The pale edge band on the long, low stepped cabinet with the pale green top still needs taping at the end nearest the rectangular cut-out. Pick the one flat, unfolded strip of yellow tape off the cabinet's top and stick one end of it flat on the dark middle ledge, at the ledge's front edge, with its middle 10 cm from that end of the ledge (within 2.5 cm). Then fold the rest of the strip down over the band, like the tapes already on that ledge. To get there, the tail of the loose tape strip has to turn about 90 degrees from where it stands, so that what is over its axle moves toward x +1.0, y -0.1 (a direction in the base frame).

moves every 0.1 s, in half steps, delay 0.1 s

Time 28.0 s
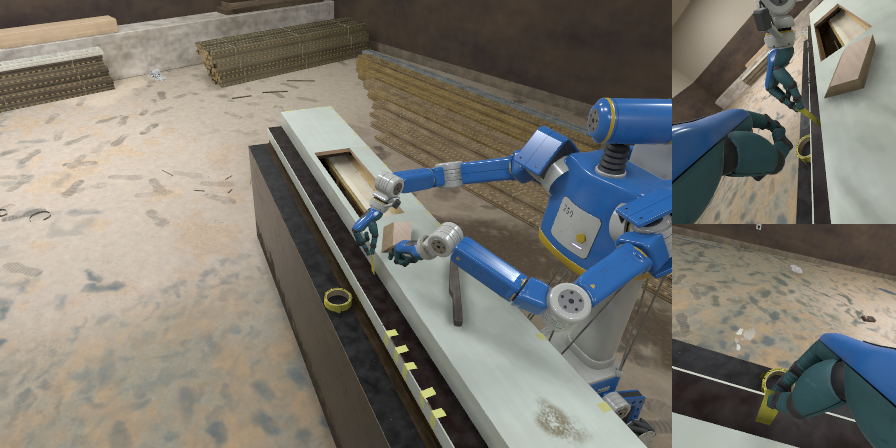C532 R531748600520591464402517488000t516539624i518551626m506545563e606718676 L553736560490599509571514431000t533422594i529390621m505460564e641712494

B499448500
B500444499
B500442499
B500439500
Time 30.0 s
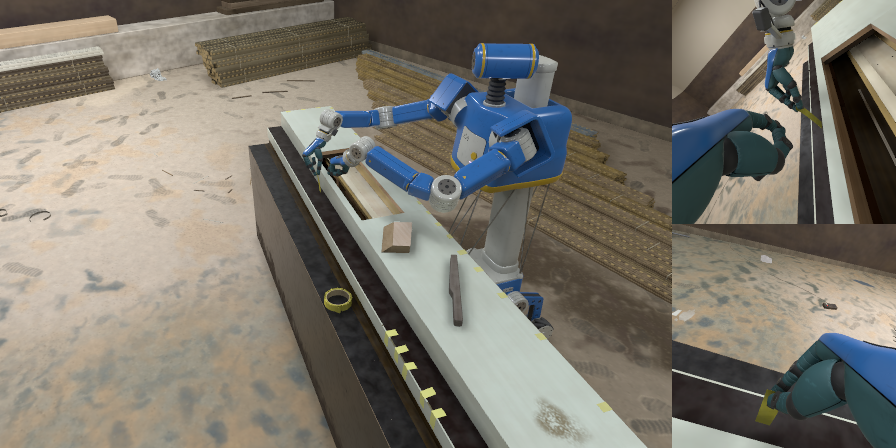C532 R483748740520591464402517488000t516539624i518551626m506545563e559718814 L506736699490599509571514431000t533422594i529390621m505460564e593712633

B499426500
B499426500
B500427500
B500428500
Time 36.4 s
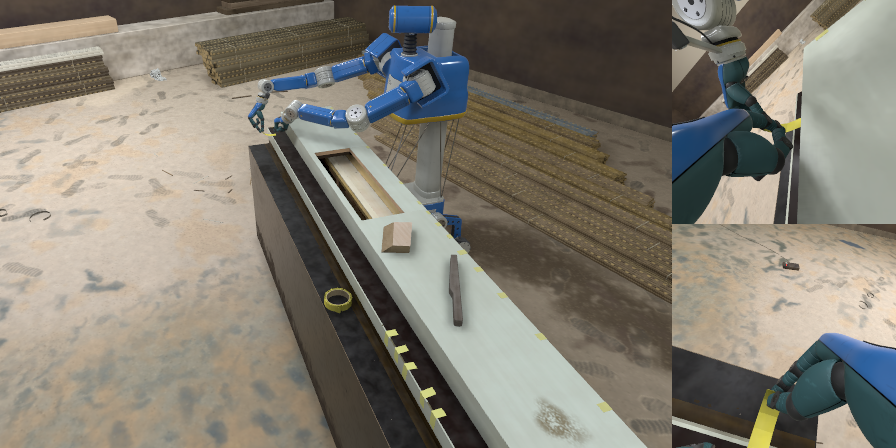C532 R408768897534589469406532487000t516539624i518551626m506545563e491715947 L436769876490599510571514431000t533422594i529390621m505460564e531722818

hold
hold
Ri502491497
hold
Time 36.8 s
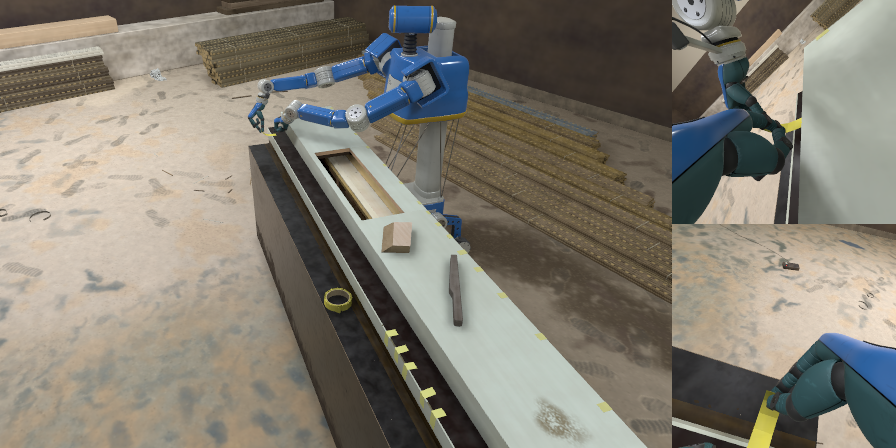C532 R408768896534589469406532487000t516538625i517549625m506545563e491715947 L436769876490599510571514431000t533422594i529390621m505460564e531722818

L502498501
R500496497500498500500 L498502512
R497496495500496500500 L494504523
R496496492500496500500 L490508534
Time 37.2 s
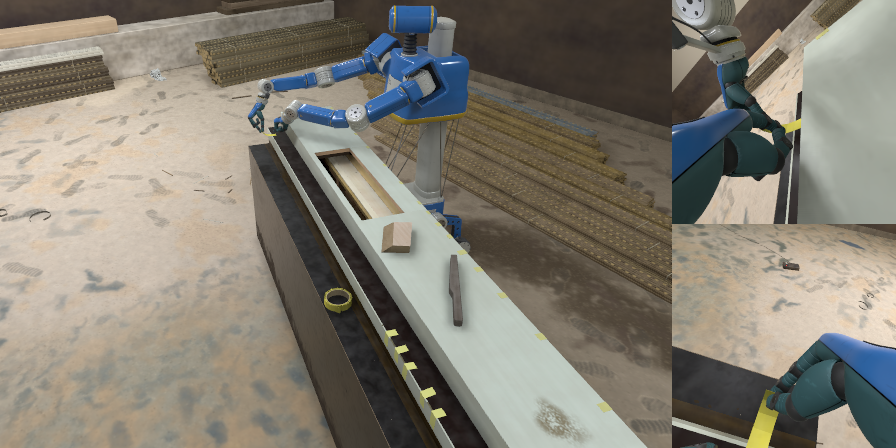C532 R407768896534589469406532487000t516538625i518550625m506545563e491714946 L435769877490599510571514431000t533422594i529390621m505460564e530721819

R498496496502496501500 L488514539
L488520539
L491518532
R504498498500500500500 L496516517
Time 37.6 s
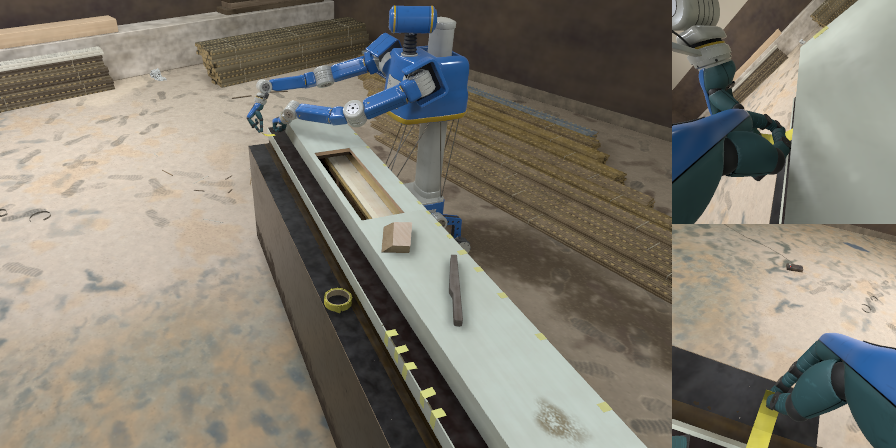C532 R406768895535589470406532485000t516538625i518550625m506545563e490713943 L432772884490599510571514431000t533422594i529390621m505460564e528719829

L500512506
Le496492507
hold
R503494500
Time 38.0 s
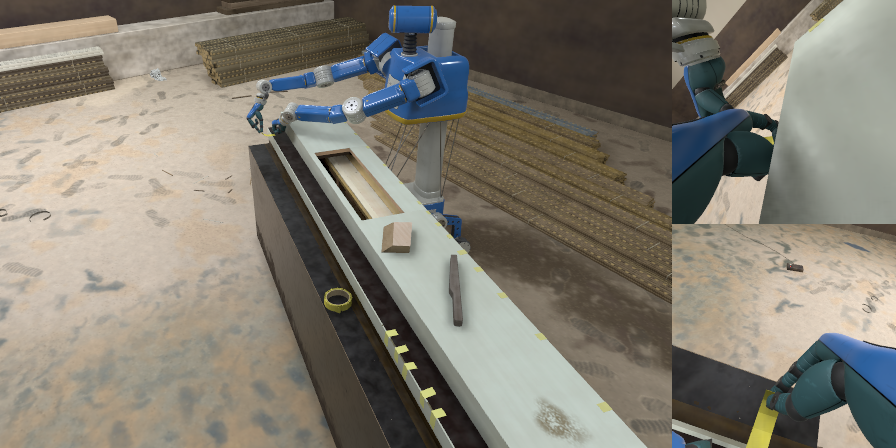C532 R406769895535589470407532484000t516538625i518550625m506545563e490713943 L431776887490599510571514431000t533422594i529390621m505460564e527718834

hold
hold
Rt502512496
hold
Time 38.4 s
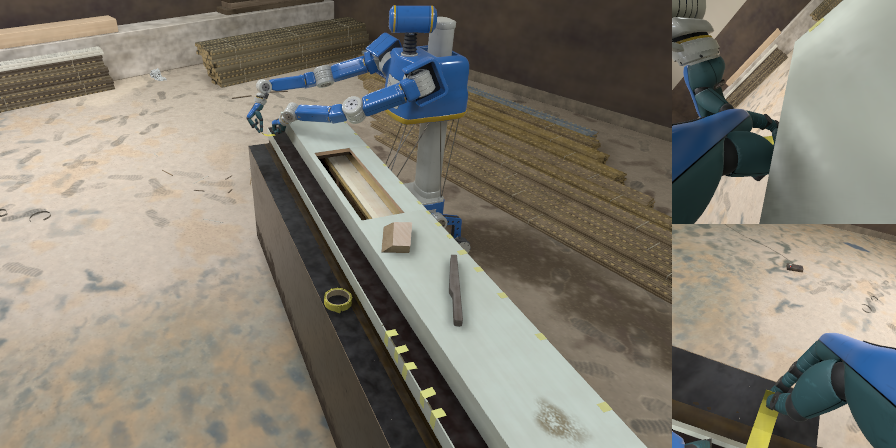C532 R406768895535589470406532485000t516538625i518550625m506545563e490712943 L431776887490599510571514431000t533422594i529390621m505460564e527718834

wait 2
R507496501
R509496502
R509496502
hold
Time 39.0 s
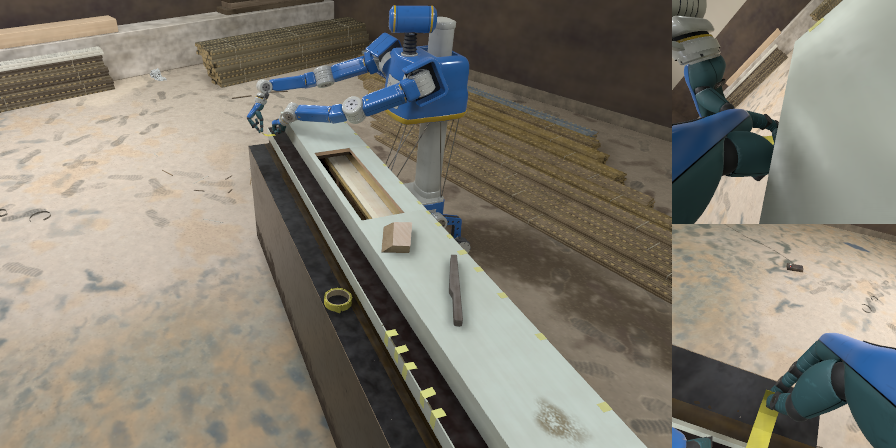C532 R407768896535589470406532485000t516538625i518550625m506545563e491713944 L431776887490599510571514431000t533422594i529390621m505460564e527718834

hold
hold
hold
R507496501t503512496
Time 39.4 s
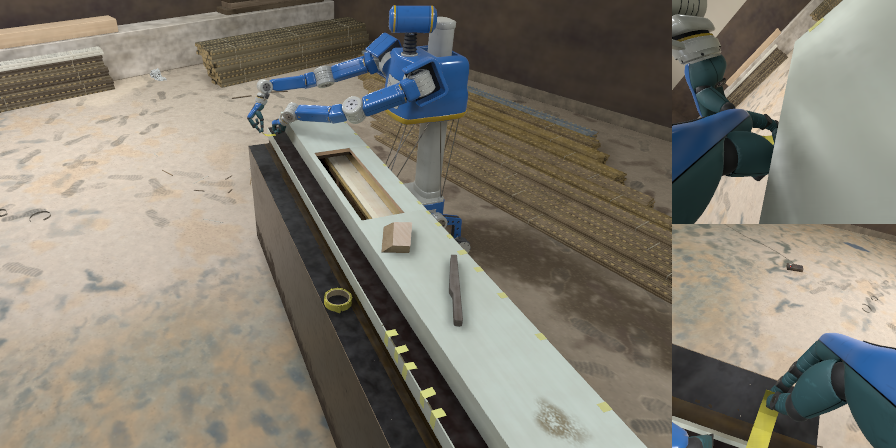C532 R407768896535589470406532485000t516538625i518550625m506545563e491713944 L431776887490599510571514431000t533422594i529390621m505460564e527718834

R510496501
hold
hold
hold
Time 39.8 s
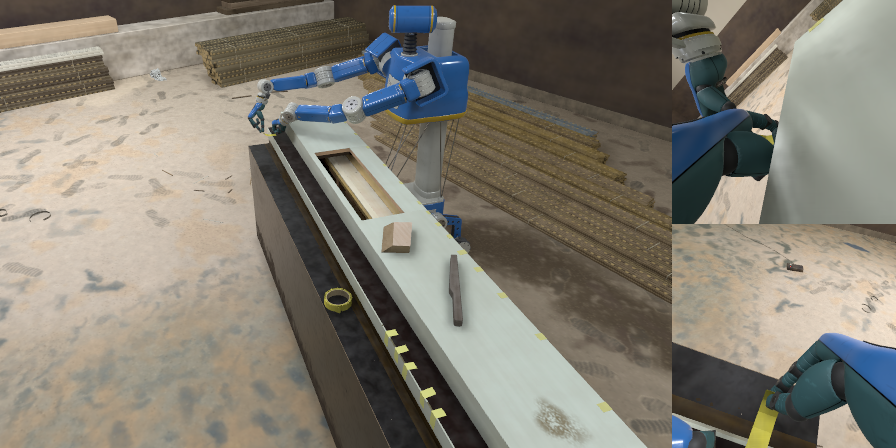C532 R408768896535589470406532485000t517538625i518550625m506545563e491714946 L431776887490599510571514431000t533422594i529390621m505460564e527718834

R507496501
R512496502
hold
hold
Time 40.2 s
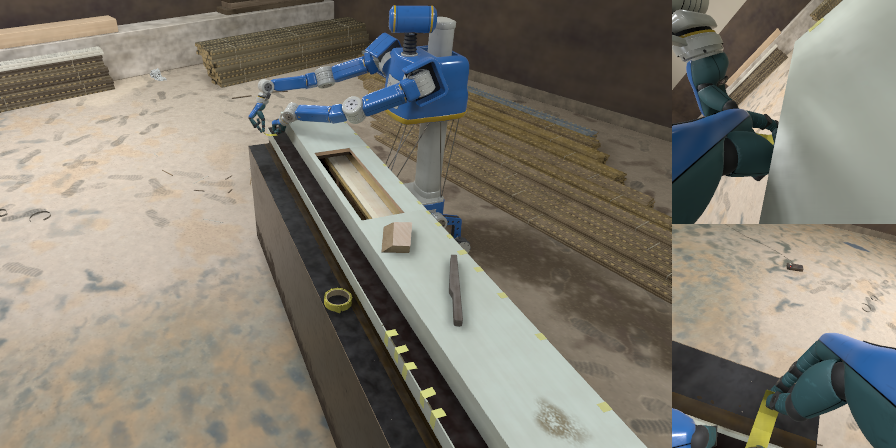C532 R409768896535589470406532485000t517538625i518550625m506545563e492715947 L431776887490599510571514431000t533422594i529390621m505460564e527718834

hold
R500496497 L507496498
R495496496 L508496499498498499500
R493496496
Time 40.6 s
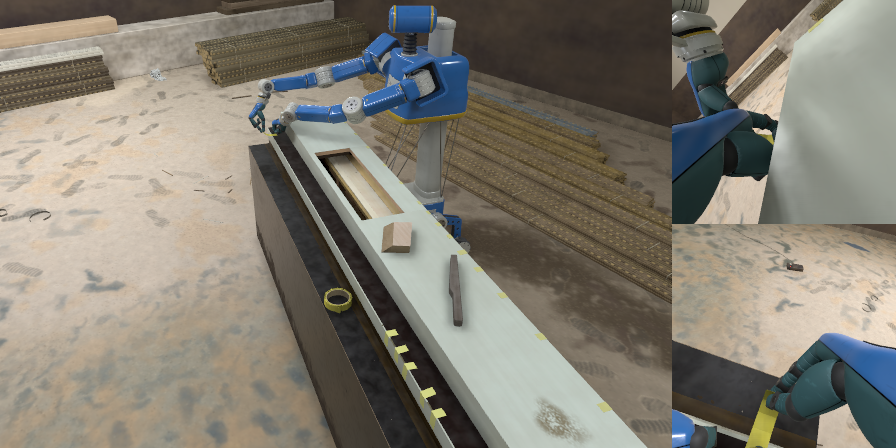C532 R408768896535589470406532485000t517538625i518550625m506545563e492715947 L432776887490599510571514431000t533422594i529390621m505460564e527718833

R494496495
R497496497
hold
hold
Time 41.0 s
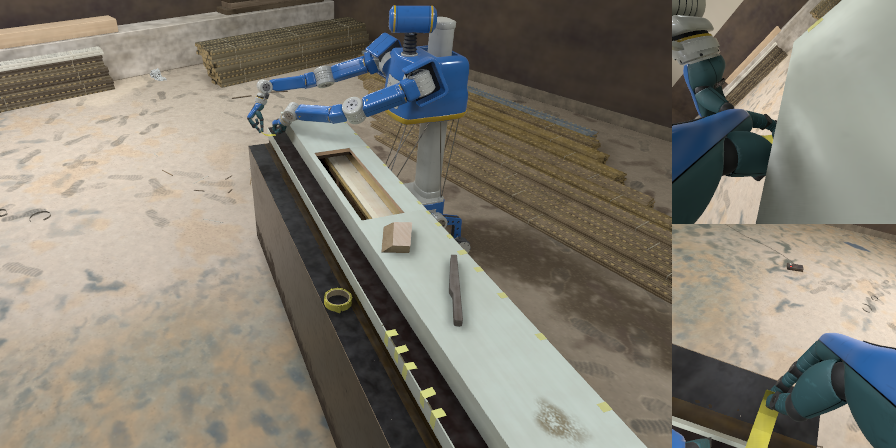C532 R407768896535589470407532485000t517538625i518550625m506545563e491713944 L432776887491599509571513431000t533422594i529390621m505460564e527718833

hold
R501496498
hold
hold
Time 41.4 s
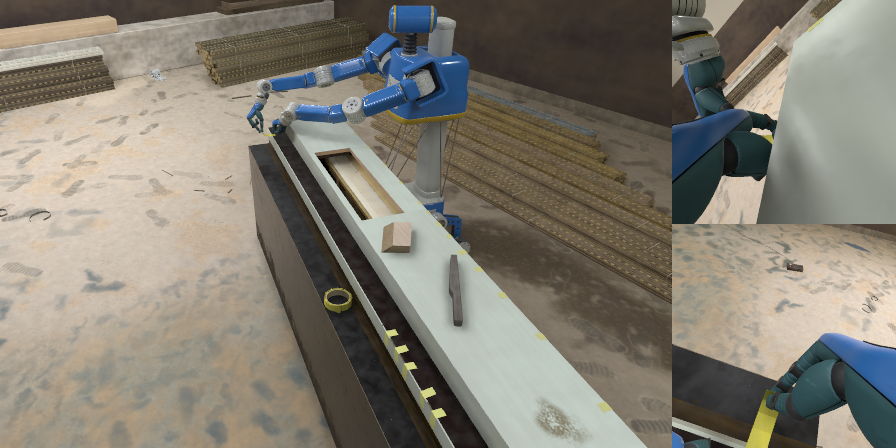C532 R407768895535589470406532484000t517538625i518550625m506545563e490713943 L432776887491599509571513431000t533422594i529390621m505460564e527718833

hold
hold
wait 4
L504502498
L504516498500502503500
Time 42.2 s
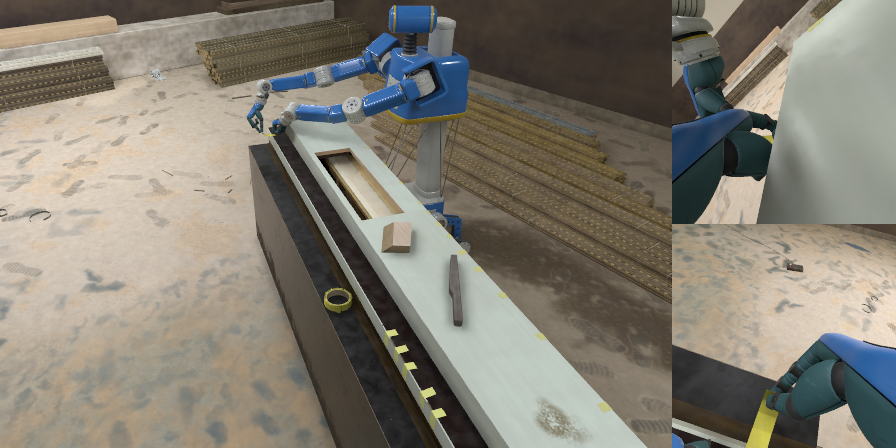C532 R407768895535589470406532485000t517538625i518550625m506545563e490713943 L432776887491599509571513431000t533422594i529390621m505460564e527718833

L503522500
L503520500
R503496500 L504518498
Li499502501
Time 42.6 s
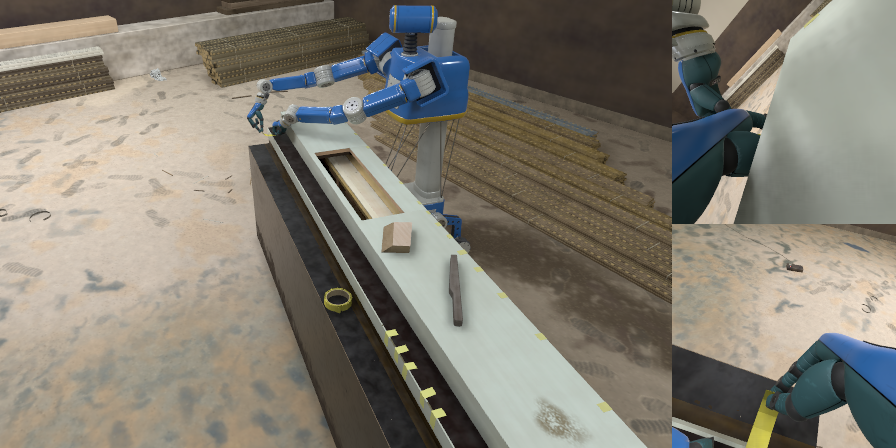C532 R407768895535589470406532485000t517538625i518550625m506545563e490713943 L432778887488599511570516431000t533422594i529389621m505460564e528719834

hold
Ri500491497 L503512500
Li499503502
hold
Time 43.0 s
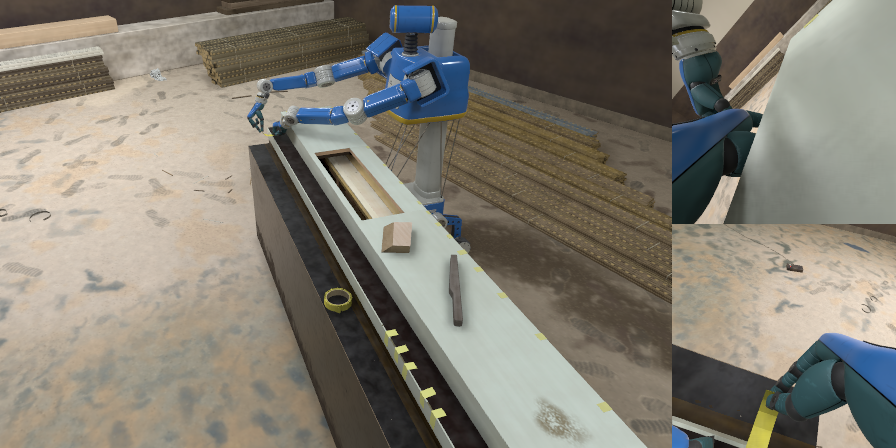C532 R407768895535589470406532485000t516538625i517550625m506545563e491713943 L432778887488598512570517431000t533422594i529389620m505460564e528720834

Ri501492497 Li499504502
Rt502509497i501494498 Li499503501
R500502500499498502500t501503499i500498499 L504514498
R500504497497496503500t500499500i500501500 Li499504501
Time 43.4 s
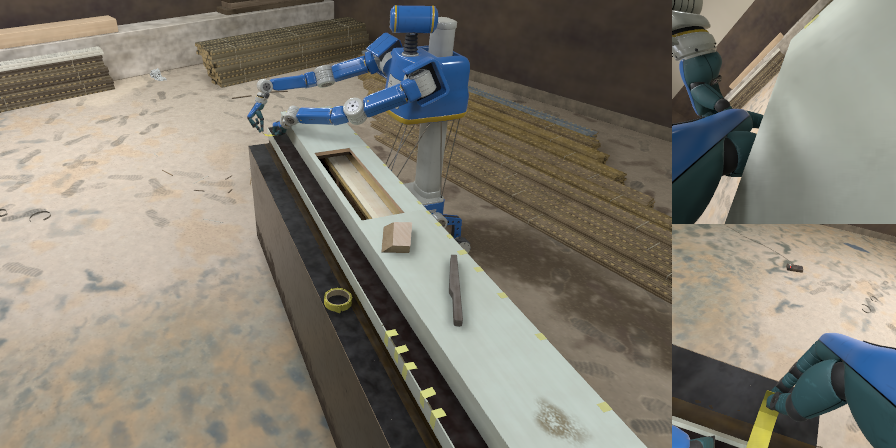C532 R407768895535589470406532484000t516538625i517550625m506545563e491713943 L432778887487598512570517431000t533422594i529389621m505460564e528720834

R500506497495494506500t500497500i499503501 L504514498
R500508494494492510500t500496500i499506502
R499512492490488515500t500484499i497522501m500499505 Li498505502
R498516490487484518500t500474499i499534498m500498507
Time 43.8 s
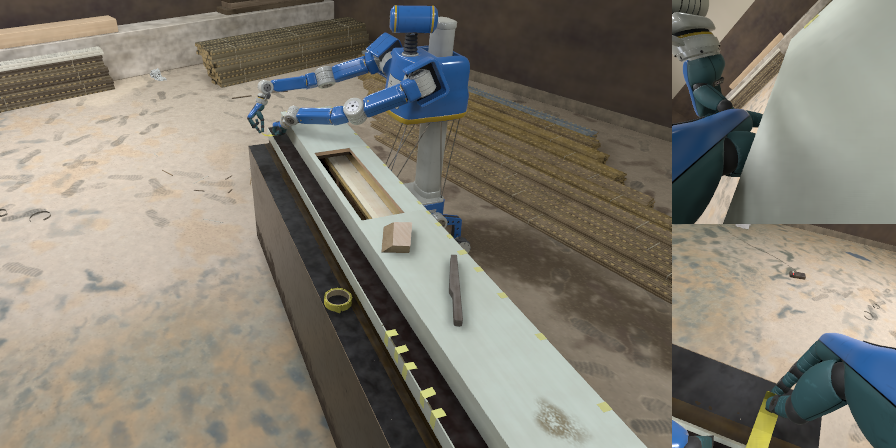C532 R407769895531590469406525479000t516534625i516553626m506545563e492717946 L432778887487598512570518431000t533422594i529389620m505460564e528720834

R498524490490486515500t500473500i499540494m500499508
R497532495493490512500t499485500i500522498 Li499505503
R500540497i500505501m500501504 L504514498i499506503
R501544498m500500503
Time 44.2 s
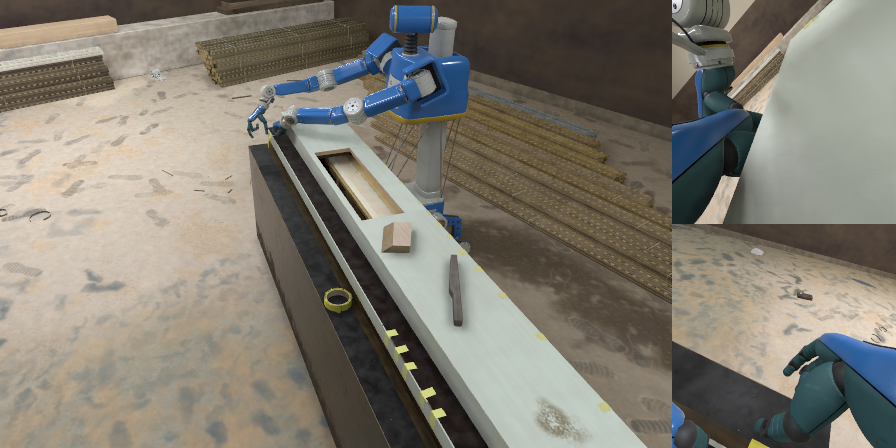C532 R406773893526590466406515470044t515508625i515590623m506543571e493720947 L432778887487598512570518431000t533422594i529389621m505460564e528720834

R503546500i500496501m500500502 Li499505502
R502544501
R503542503
R504538501
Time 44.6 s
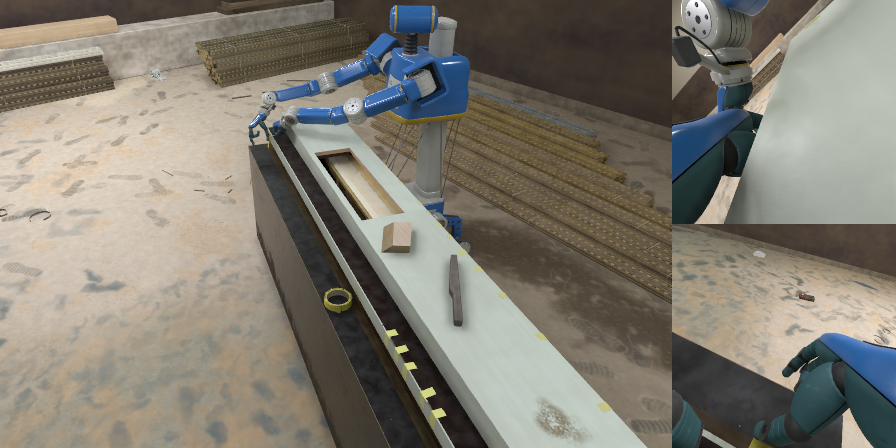C532 R407783893525590465406514469042t515508624i515586625m506543574e494722943 L432778887487598512570518431000t533422594i529389621m505460564e528720834

R507530501
R506520502
hold
R502502501
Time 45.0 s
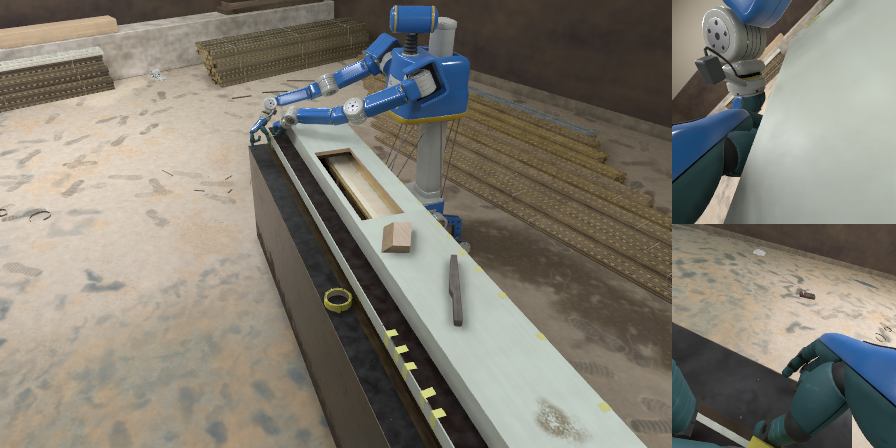C532 R408789893525590465406514469042t515508624i515586625m506543574e495724941 L432778887487598512570518431000t533422594i529389621m505460564e528720834

hold
hold
R500500500 Li499505501
hold
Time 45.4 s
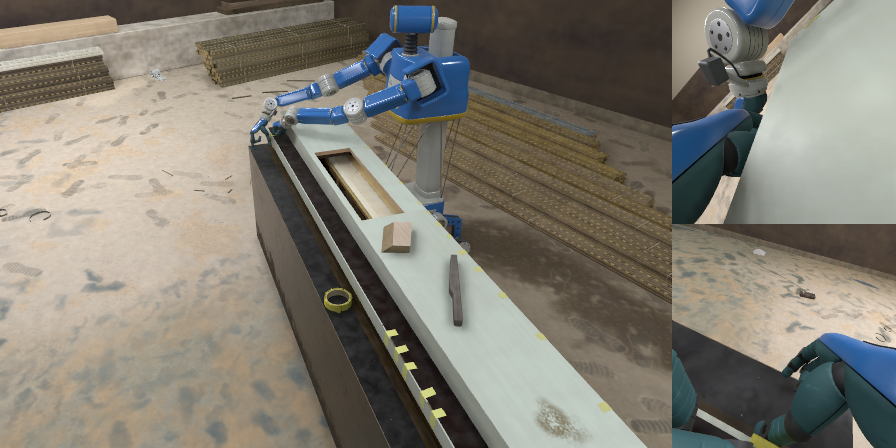C532 R408789893525590465406514469042t515508624i515586625m506543574e495724942 L432778887487598512570518431000t533422594i529389621m505460564e528720834

R497502500 Li499506502
R497504500 Li499506502
hold
hold
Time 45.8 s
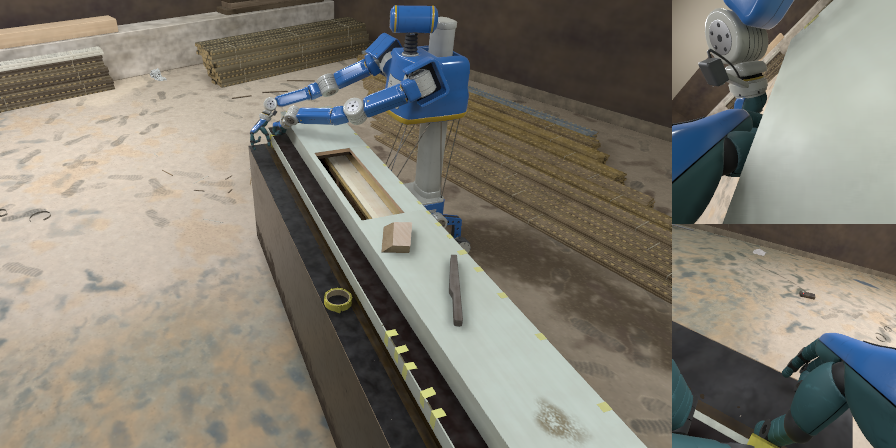C532 R407789893525590465406514469042t515508624i515586625m506543574e495724940 L432778887487598512570518431000t533422594i529389621m505460564e528720835

Li499507503
hold
hold
hold
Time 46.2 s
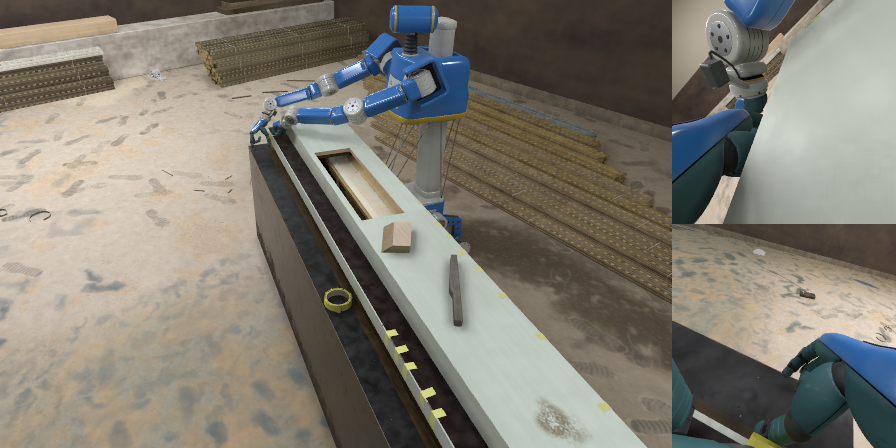C532 R407790893525590465406514469042t515508624i515586625m506543574e495724940 L432778887487598512570518431000t533422594i529390621m505460564e528720835

hold
hold
R503498503500498500500
R509496502 Li499507503
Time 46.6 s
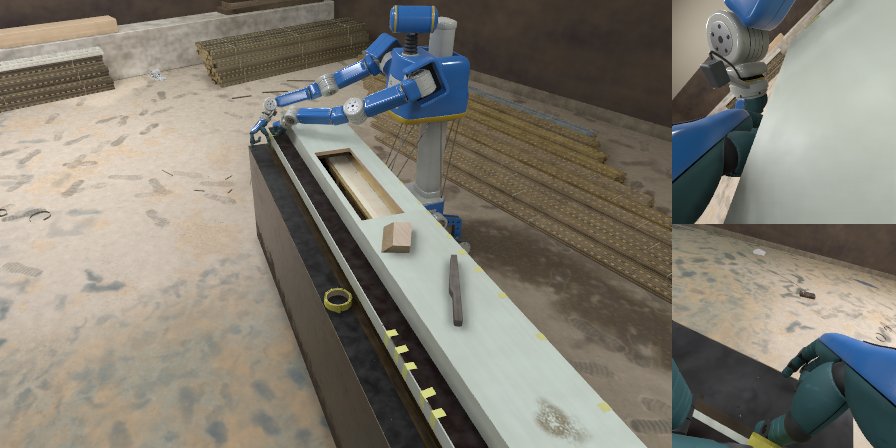C532 R407790893525590465406514469042t515508624i515586625m506543574e495724940 L432778887487598512570518431000t533422594i529390621m505460564e528720835

R512496502
R509498502
R505498504 Li500507502
Li500506502
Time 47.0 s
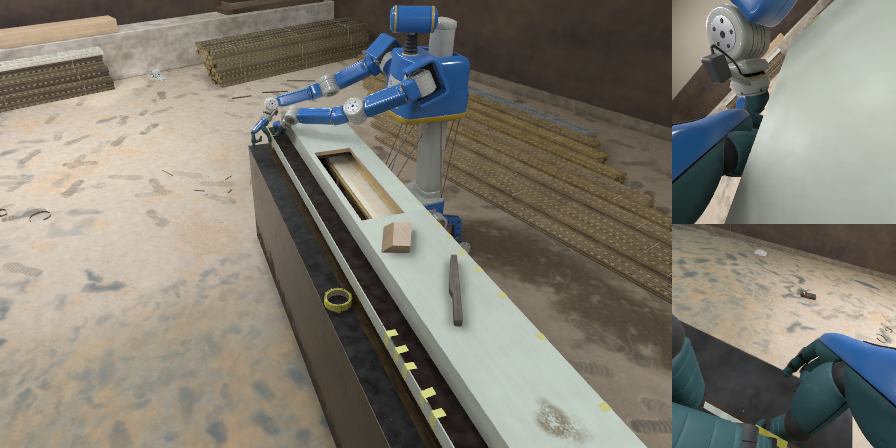C532 R409789894525590465406514468041t515509625i515586625m506543574e496726944 L432778887487598513570518431000t533422594i529390622m505460564e528720835

Rt500497500
R503500500 L505516497i499507502
hold
Rt500496499
Rt501495499
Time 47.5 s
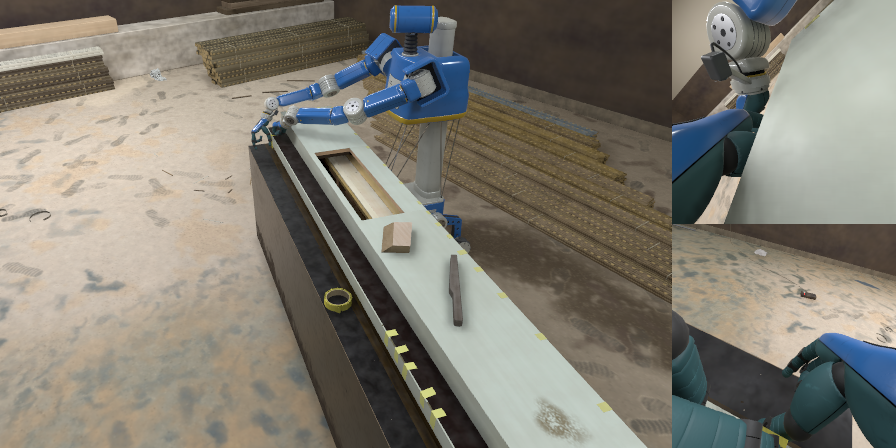C532 R409789894525590465406514468039t515511624i515586625m506543574e496726945 L431778887487598513570518431000t533422594i529390621m505460564e528720835

hold
Rt500493499
R500500500
R491500498502500501500t500492500 L505512497
R484498494t500491500 L505510497
R485482493 L505506497
